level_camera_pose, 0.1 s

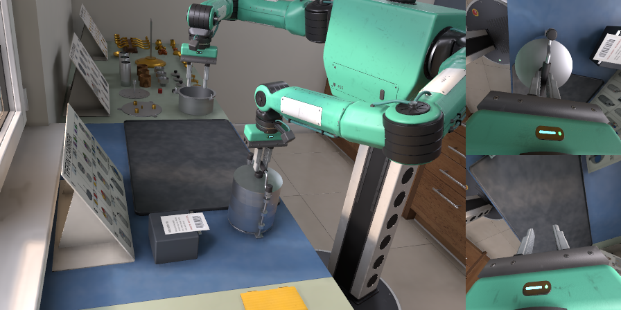R -72 427 1318, 0 100 1, -100 0 -4, 40. L 133 544 1014, -1 100 8, -96 1 -29, 13. Base. Camera 1504, 5 46 89, 99 -10 0
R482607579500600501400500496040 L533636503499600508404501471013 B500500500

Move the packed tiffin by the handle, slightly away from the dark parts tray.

R482607580500600501400500496040 L533633505499600505404501471000
